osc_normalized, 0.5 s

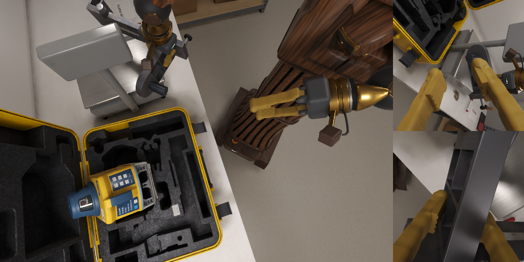R 339 -474 266, -8 -16 -98, -2 -99 16, 26. L 408 -158 380, 37 -76 -53, 18 -50 84, 32. Camera 610 -215 760, -23 -11 -97, -47 88 2

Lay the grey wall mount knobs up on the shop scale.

[-0.081, -0.315, -0.141, 0.036, -0.190, 0.518, 1.00, 0.000, 0.000, 0.000, 0.000, 0.000, 0.000, 0.36]
